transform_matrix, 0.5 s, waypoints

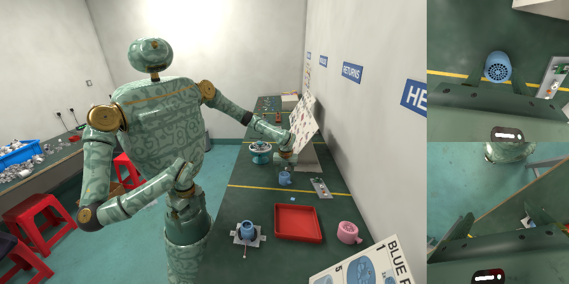R 327 -143 127, 0 0 -100, -9 100 0, 110. L 419 387 47, -1 0 -100, 91 42 -1, 56. Base. Camera 805 -407 669, -68 60 -42, 70 70 -13
right matrix: -0.996 -0.088 -0.004 0.327 -0.088 0.996 0.002 -0.143 0.004 0.002 -1.000 0.127; gripper: 0.110
left matrix: -0.417 0.909 -0.008 0.419 0.909 0.417 0.003 0.387 0.006 -0.006 -1.000 0.047; gripper: 0.056
base: 0.000 0.000 0.000

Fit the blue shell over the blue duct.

right matrix: -0.996 -0.087 -0.012 0.321 -0.087 0.996 -0.003 -0.149 0.012 -0.002 -1.000 0.127
left matrix: -0.418 0.909 -0.007 0.420 0.909 0.418 0.005 0.388 0.007 -0.004 -1.000 0.047; gripper: 0.052
base: 0.000 0.000 -0.001
